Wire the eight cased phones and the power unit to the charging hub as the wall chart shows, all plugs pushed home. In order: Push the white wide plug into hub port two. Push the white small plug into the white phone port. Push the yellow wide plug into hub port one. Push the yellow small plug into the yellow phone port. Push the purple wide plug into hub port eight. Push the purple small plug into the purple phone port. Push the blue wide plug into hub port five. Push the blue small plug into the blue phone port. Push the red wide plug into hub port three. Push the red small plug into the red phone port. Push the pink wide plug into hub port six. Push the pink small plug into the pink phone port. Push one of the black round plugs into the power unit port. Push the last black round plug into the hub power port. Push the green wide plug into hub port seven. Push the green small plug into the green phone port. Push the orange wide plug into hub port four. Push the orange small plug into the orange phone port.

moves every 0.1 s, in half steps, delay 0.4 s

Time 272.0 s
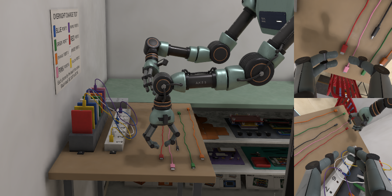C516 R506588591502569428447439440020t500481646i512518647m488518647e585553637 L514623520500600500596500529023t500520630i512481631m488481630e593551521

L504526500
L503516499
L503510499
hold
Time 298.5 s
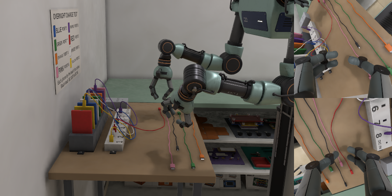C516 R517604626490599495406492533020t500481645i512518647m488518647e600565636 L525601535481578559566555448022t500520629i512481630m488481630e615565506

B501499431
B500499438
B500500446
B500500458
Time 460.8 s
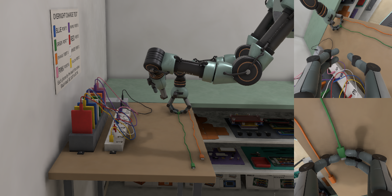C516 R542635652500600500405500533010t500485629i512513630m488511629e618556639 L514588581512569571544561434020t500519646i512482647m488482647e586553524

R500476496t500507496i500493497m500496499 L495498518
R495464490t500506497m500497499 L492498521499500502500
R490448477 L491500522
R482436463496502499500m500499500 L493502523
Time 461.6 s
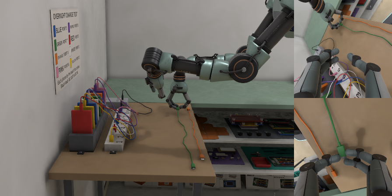C516 R540626649500600500405500533008t500486629i512513631m488508629e619556637 L512589586511570571544560434020t500519646i512482647m488482647e584551528

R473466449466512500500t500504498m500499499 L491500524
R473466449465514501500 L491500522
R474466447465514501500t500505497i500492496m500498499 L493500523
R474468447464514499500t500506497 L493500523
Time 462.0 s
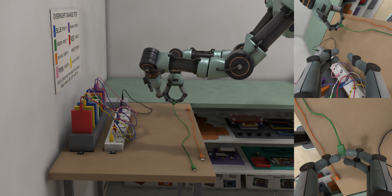C516 R534616638499599484408506539007t500486629i512513631m488508630e614554635 L510590591511569571544561434020t500519646i512482647m488482647e581549532

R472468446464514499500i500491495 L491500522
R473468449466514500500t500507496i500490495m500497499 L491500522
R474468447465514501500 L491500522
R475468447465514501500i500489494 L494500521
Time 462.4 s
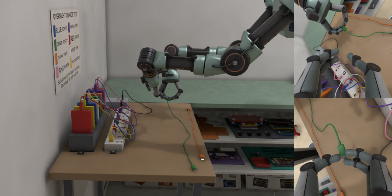C516 R527609626496591459412516545007t500486629i512513631m488508629e609550637 L507590596511569571544561434020t500519646i512482647m488482647e579546535

R481474456472510500500t500508495m500497498 L495498518
R486480469480508501500t500509495i500488494 L498498512
R494488483 L500498506
Ri500488493m500497498
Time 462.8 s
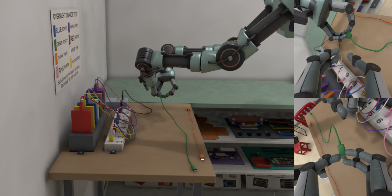C516 R520602614491578438417529548007t500486630i512513631m488507629e605547639 L505591601511570571544561434020t500519646i512482647m488482647e576542538

hold
hold
hold
hold
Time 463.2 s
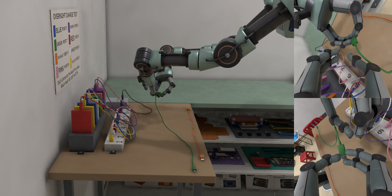C516 R517599608488570429419534548006t500487630i512513632m488507629e603545639 L504591604511570571544561434020t500519646i512482647m488482647e574540540

hold
L510500497507498498500
L517504494515498495500
L526508489522496493500
L528510487527496491500
L531512486528496489500
L528510489527496491500
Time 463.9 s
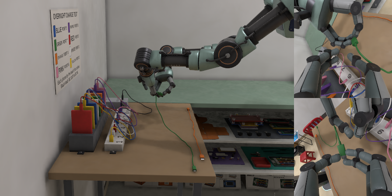C516 R517599608488570429419534548006t500487630i512513632m488507629e603545639 L504591604511568572545562435020t500519646i512482647m488482647e574541540

L521508495519498495500
Ri500487492m500499500 L514504501510500497500t500496500i500504500m500504500
L509502505t500495500i500505500m500505500
L507502505t500495500i500505500m500505500
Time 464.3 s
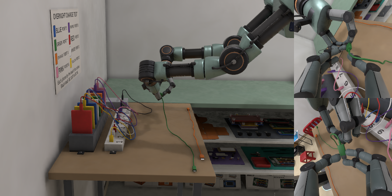C516 R517599608488570430419534548006t500487630i512513632m488506629e603545639 L510593602513553584551569448020t500519646i512482647m488482647e578546535

L507500505t500495500i500505500m500505500
L507500505t500495500i500505500m500505500
L506500502t500495500i500505500m500505500
L504500501t500500499i500506500m500505500
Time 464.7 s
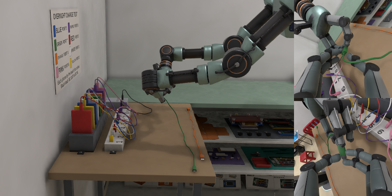C516 R517599608488570430419534548006t500487630i512513632m488506629e603545639 L512595601514545588553572455014t500516646i512485647m488484647e580547533

L504498501t500501500i500501500m500505500
Lm500505500
L504500501m500505500
Li500500499m500505500
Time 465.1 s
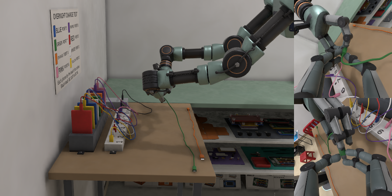C516 R517599608488570430419534548006t500487630i512513632m488506629e603545639 L513596602514545588553572455004t500511646i512490647m488490647e580547533

L504498501t500493498i500507498m500504498
Ri500486491 Lt500485494i500513495m500509495
L506498502t500484492i500514494m500509494
Li500514494m500508496
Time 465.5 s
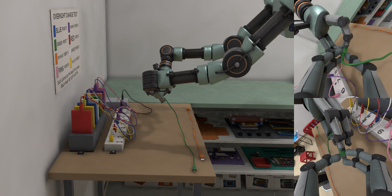C516 R517599608488570430419534548006t500487630i512513632m488506629e603545639 L513596602514545588553572455002t500512646i512490647m488496647e580547533

L504498501t500485493i500515494
L504498501t500485493m500507497
Lt500485492i500516493m500508496
L506500502t500484492
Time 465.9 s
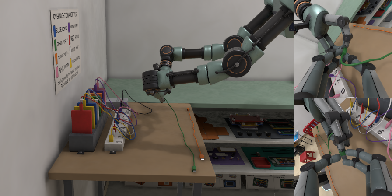C516 R517599608488570430419534548006t500487630i512513632m488506629e603545639 L513596603514545588553572455000t500509645i512492647m488501644e580547534

Lt500481489i500519491m500510494
Lt500478488i500521490m500512493
L504498501t500476485i500523488m500514491
Lt500473483i500526486m500516490
Rt500507496i500489493m500500501 Lt500472482i500527486m500517490
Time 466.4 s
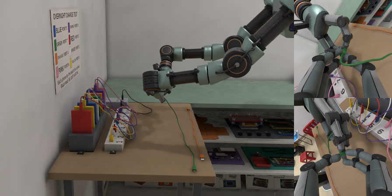C516 R517599608488570430419534548006t500487630i512513632m488506629e603545639 L513596603514545588553572455000t500508645i512491647m488502644e580547534

Rt500502499i500496498m500500499 Li500527485m500516490
Rt500499500i500501500m500501500 Lt500473482
Rt500497500i500502500m500502499
Rt500496500i500504500m500503499 L504498501
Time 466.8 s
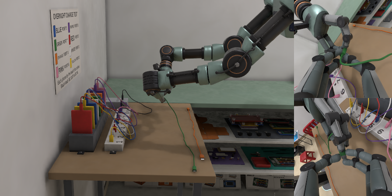C516 R517599608488570429419534548006t500487630i512513632m488506629e603545639 L513596603514545588553572455000t500507644i512491647m488504643e580547534

Rt500495500i500504500m500504499
Rt500495500i500507499m500512500
Ri500504499m500513501
Ri500501500m500512501
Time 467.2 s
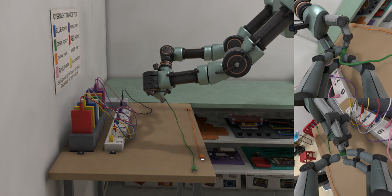C516 R517599608488570429419534548009t500485630i512515632m488508630e603545639 L513596603514545588553572455000t500507644i512491647m488504643e580547534

Ri500499500m500505501
Ri500498500m500499500
Rm500497500
Rt500501500m500497500
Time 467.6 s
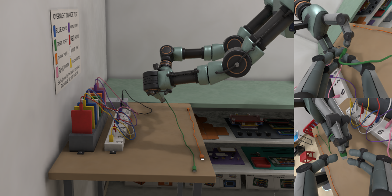C516 R517599608488570429419534548023t500480630i512521631m488519630e603545639 L513597603514545588553572455000t500507644i512491647m488504643e580547534

hold
R504498501
R507498509
R512500520
R516502532
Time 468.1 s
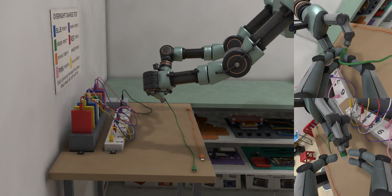C516 R517599608488570429419534548023t500480630i512519631m488520630e603545639 L513597603514545588553572455000t500507644i512491647m488504643e580547534

R517500539
R516500536
R513500527
R508500514
